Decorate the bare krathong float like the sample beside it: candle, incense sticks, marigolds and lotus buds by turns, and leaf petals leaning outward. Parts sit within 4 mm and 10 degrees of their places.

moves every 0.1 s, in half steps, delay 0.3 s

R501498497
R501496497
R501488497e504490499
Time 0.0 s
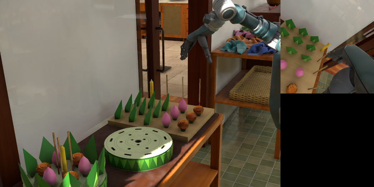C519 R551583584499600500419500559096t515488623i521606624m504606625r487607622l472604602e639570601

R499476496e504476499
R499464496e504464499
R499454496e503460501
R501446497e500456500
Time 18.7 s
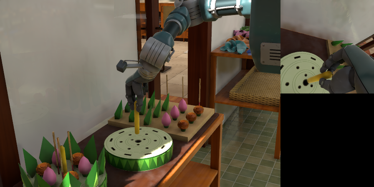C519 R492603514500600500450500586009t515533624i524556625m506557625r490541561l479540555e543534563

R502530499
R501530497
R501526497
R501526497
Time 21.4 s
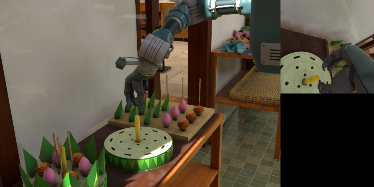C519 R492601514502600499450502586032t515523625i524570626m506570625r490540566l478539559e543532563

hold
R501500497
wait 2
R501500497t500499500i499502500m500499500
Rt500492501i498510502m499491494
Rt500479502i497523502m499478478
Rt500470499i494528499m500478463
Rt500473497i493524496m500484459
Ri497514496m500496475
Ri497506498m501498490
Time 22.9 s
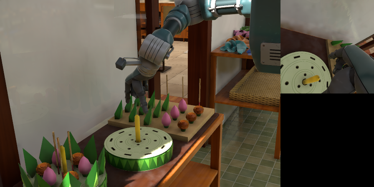C519 R492601514502600499450502586071t515488623i516605624m506543577r490540566l478539559e543532563

R529450523503510501500t500513501i500489501e515454522
R561466557504522503500t500513500i500488500e535440543
R585486581502534504500t500512500i500487500
R593496588502536504500t500512500i500487500e561448552
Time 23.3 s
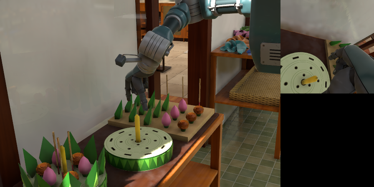C519 R493596515501600499451502587059t515495624i515596625m506544574r490540566l478539559e545527565

R595500589504536503500t500513500i500487500e568450551
R592498586505536502500t500511500i500488500
R592500586505538502500t500510500i500488500
R592500586505536502500t500509500i500488500
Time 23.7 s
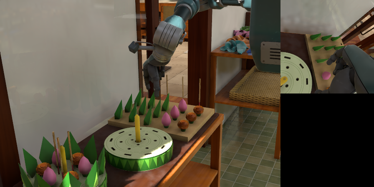C519 R511593532498600501472499596037t515511624i515581625m506544574r490540566l478539559e558517577

R593500588505536502500t500509500i500488500
R592500586505536502500t500510500i501489500
R592500586507536501500t500511500i501495500
R591500584507536501500t500503499i501496499e622500525
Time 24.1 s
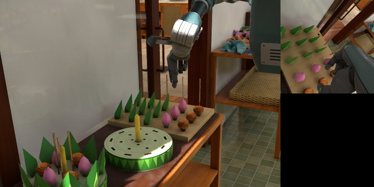C519 R530593551497600504499496600017t515523625i515566625m506543574r490540566l478539559e578517588

R591500584505536502500t501513496i502485495m500500498r500500498l501500499e627504513
R591500584505536502500t500503500i500499500m500500501r499500500l501500500e633518503
R587506582506534499500t500507498i500496498m500500499r500500499
R580518576506532499500t501507498i501496498m500500497r500500497l500500497
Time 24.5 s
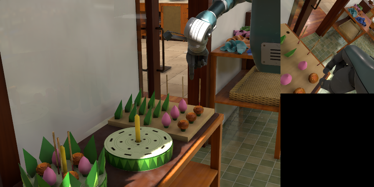C519 R549594571497600509525492596003t515533624i516557625m506543574r490540566l478539559e604518593

R556530555504522500500t500498501i500503501m500500501r500500501l500500501
R527540522504510498500t500499501i500502501m500500499r500501499l500500499
R505534502m500500498r500501499l500501499
R498518496t500498501i499504501m500500501r500500501l500500501
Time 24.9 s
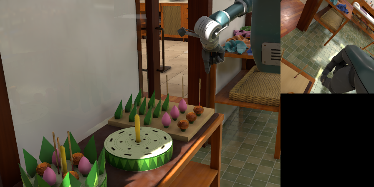C519 R568597590499599513549490587000t516539623i517552623m506543572r490540564l479539557e626522591

Rm500500502r500500502
Rl500500502
Rm500500501r500500501
hold
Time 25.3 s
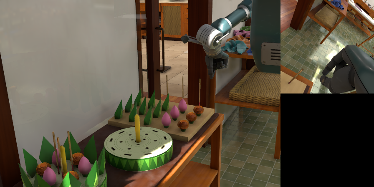C519 R569602590500599513549488586000t515537624i516556625m506543573r490540565l478539558e624523592

R498498496l501500500
R496496497
hold
hold
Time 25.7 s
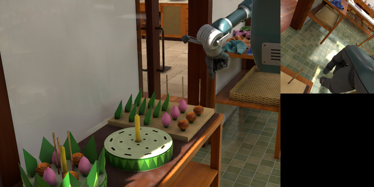C519 R569602590500599513549488586000t515536625i516558625m506543574r490540566l478540559e624523592

hold
Rt499495500m500498503
Rm499501507
hold
Rm500501506
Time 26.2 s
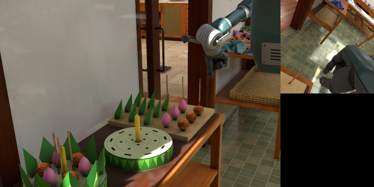C519 R568602590500599514549488586000t515535625i516558625m506543575r490540566l479539559e624523592

Rt500499500m500499505
Rm500499504
Rm500499504
Rm500499504
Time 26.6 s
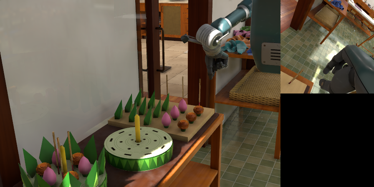C519 R568602590500599514549488586005t515531625i516558625m506543583r490540566l479539559e624523592

Rm500499504
Rm500499505
Rm500500505
Rm500500505
Rm500500505
Rm500500505
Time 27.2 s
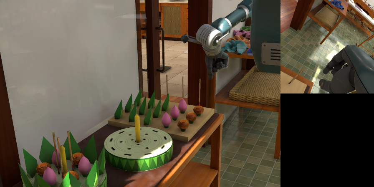C519 R568602590500599514549488586004t515530625i516558625m506541591r490540566l479539559e624523592

Rm500500505
Rm500500505
Rm500501505
Rm499501505
Rm499501505
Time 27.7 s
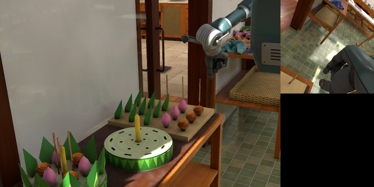C519 R568602590500599514549488586004t515530625i516558625m506542602r490540566l479539559e624523592

Rm500501505
Rm500501505
Rm500502505
Rm500502505
Rm500502505
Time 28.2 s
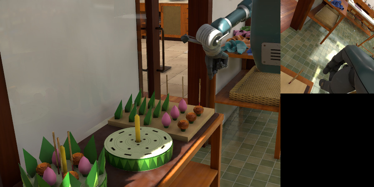C519 R568602590500599514549488586005t515530625i516558625m505543607r490540566l479539559e624523592

Rm500502504
Rm500503504
Rm500503504
Rm499503504
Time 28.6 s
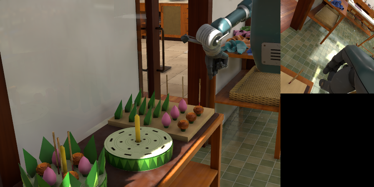C519 R568602590500599514549488586006t515530625i516558625m505546615r490540566l479539559e624523592

Rm499503504
Rm500503504
R499500498m500501501
R490514503m500501501
R478528509m500501501
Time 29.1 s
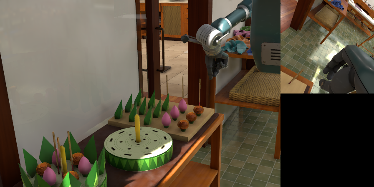C519 R568602590500599514549488586008t515530625i516558625m504549620r490540566l479539559e624523592

R467532514
R462528519m500501501
R464518518m500501501
R467508514e470496503
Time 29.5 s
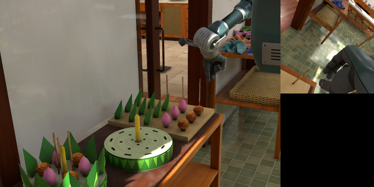C519 R563607593500599513549488586009t515530625i516558625m504550622r490540566l479539559e618524593

R476500505m500501501e474494502
R483498497501502502500m500501501
Rm500501501
Rm500501501
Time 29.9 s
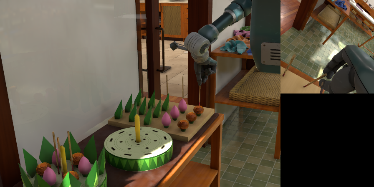C519 R557609596500599513549488586009t515530625i516558625m504551622r490540566l479539559e611524593

hold
hold
hold
hold
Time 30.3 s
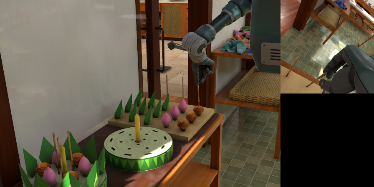C519 R556609596500599514550488586010t515530625i516558625m504552624r490540566l479539559e610524593

R496500496
R489500496
R487500497
R490500498
R495498498
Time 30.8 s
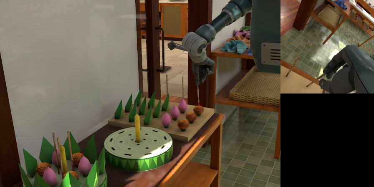C519 R555609595500599514550488586010t515530625i516558625m504552624r490540566l479539559e609524593

hold
hold
hold
Rt500504499
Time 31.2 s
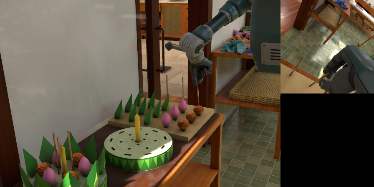C519 R554609596500599513550488586010t515530625i516558625m504552624r490540566l479539559e607524593

hold
Rt500504500
R501500497t500503500
Rt500503500
Rt501505499
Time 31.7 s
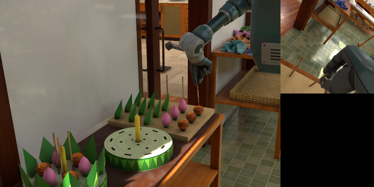C519 R554609596500599514550488586006t515534624i516558625m504552624r490540566l479539559e607524593

Rt501505499
Rt501505499
Rt501504499
Rt501504499
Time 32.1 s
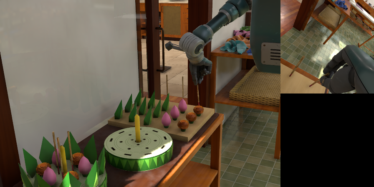C519 R554610596500599514550488586001t515539623i516558625m504552624r490540566l479539559e607524593

Rt500504499
hold
R501498497i500499500
R504498498t500502500
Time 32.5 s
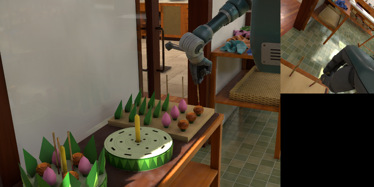C519 R554610596500599514550488586000t516542623i516559625m504552624r490540566l479539559e607524593

R508498498
R511498499
R511498499
R508498498
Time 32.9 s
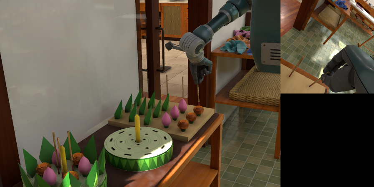C519 R554609596500599514550488586000t516542623i516559626m504552624r490540566l479539559e608524593

R505494497
R503474496
R500448496
R498418496
